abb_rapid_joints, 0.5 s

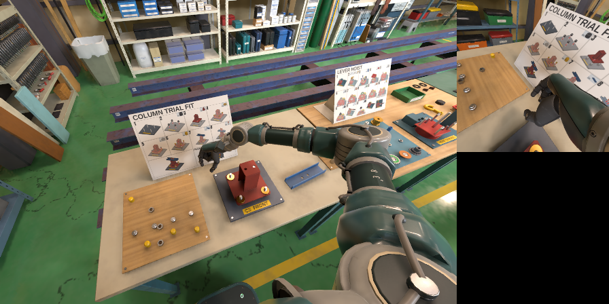R joints 67 50 -90 90 98 -34 1, 553 -92 973, -22 32 -92, 83 56 0, 20, tips 15 23 124, 15 71 125, 6 44 74, -10 40 66, -21 39 59. Torso joints 838. Base. Head -20 49. Camera 127 -31 1556, 61 -22 -76, -34 -94 0
MoveAbsJ [67.5,49.9,-90.1,89.9,98.3,-34.1,1.0], vmax, fine, tool0;
g_MoveTo 19.7;
Set_thumb [14.7,22.9,123.9];
Set_index [15.4,71.5,125.2];
Set_middle [6.5,43.7,74.5];
Set_ring [-9.7,40.0,66.0];
Set_little [-21.4,38.9,59.3];
Set_torso [837.9];
Set_base [0.0,0.0,0.0];
Set_head [-20.0,49.2];

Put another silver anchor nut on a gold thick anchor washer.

MoveAbsJ [71.6,37.7,-95.0,95.6,77.7,-33.6,27.5], vmax, fine, tool0;
g_MoveTo 19.8;
Set_thumb [14.7,22.7,123.9];
Set_index [15.2,70.9,125.1];
Set_middle [6.5,43.7,74.6];
Set_ring [-10.0,40.1,65.6];
Set_little [-21.1,38.8,59.3];
Set_torso [838.9];
Set_base [-0.1,0.1,0.0];
